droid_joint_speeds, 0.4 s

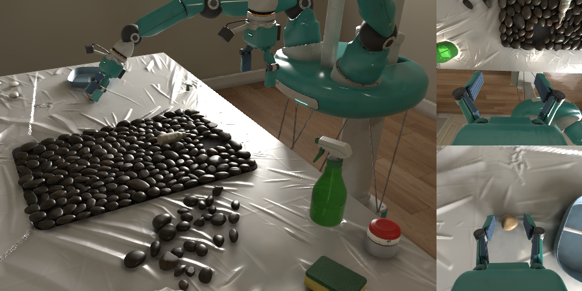R joints 9 77 33 -20 28 -2, 818 -274 773, 65 0 -76, 0 -100 0, 56. L joints 3 32 71 -21 77 1, 553 306 987, 0 0 -100, 0 -100 0, 96. Torso joints 489. Camera 1142 1196 1404, -42 -76 -49, -88 47 2

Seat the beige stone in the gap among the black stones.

[0.00, 0.00, 0.01, -0.01, -0.01, 0.01, 0.73, 0.00, 0.00, 0.00, 0.00, 0.00, 0.00, 0.00, 0.000]
